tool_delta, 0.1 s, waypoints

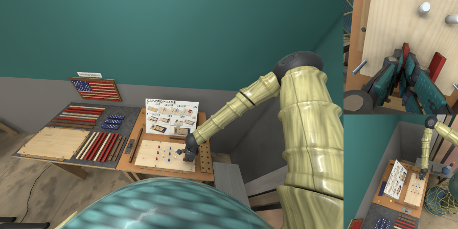R 115 782 331, 0 100 0, 11 0 99, 7. Base. Camera 1684, 0 72 69, 100 0 0

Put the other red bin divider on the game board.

R500500503500501499493 B500500500
